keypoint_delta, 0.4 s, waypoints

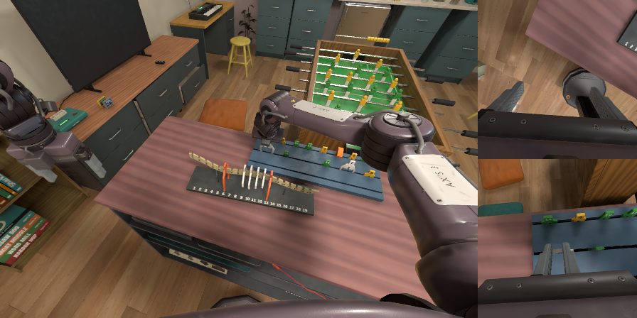R 123 580 588, 17 85 50, 95 0 -31, 17. L -410 411 293, 0 100 0, 99 0 11, 110. Base. Head -7 50. Camera 677, 0 77 64, 100 0 0

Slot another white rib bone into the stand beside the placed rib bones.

R500377468475500495444501518 L500500500 B500500500
